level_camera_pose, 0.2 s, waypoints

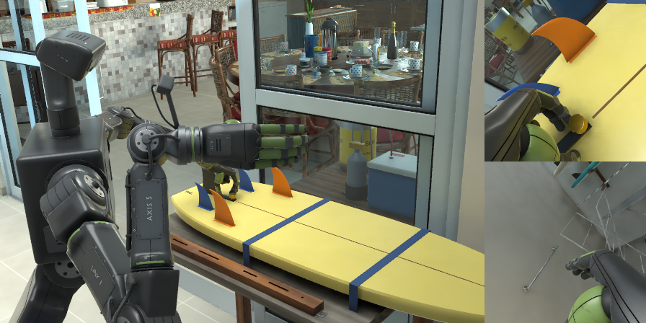R 45 275 933, 73 13 68, 69 -11 -72, 96, tips 15 -12 123, 21 106 124, 4 106 125, -13 107 122, -28 104 102. L -96 786 1882, 0 100 0, -83 0 -56, 33, tips 14 -24 124, 24 -73 125, 7 -71 125, -10 -41 65, -21 -40 59. Base. Camera 1630, -2 33 94, 100 5 0
R511569483573513568569489428096t500500500i500500500m500500500r500500500l500500500 L476697720500600500417500444033t500500500i500500500m500500500r500500500l500500500 B500500500

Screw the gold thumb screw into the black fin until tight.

L479697715501600500417500444033t501500500i500503500
